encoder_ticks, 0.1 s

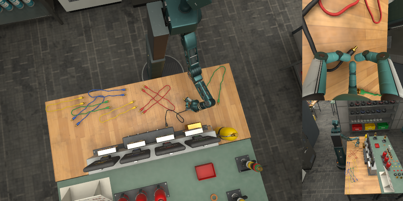R joints 78 40 56 -37 -96 -154, 77 -432 39, -31 52 -80, 54 78 30, 12, tips 0 -14 136, 12 7 137, -12 7 136. Torso joints 639. Base. Camera -273 -564 1482, 3 14 -99, 98 -21 0
2934,2500,2682,1631,960,301,12,0,-14,136,12,7,137,-12,7,136,639,0,0,2048

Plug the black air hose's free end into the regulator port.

2934,2500,2681,1631,961,301,27,0,-24,136,21,12,137,-20,12,136,639,0,0,2048
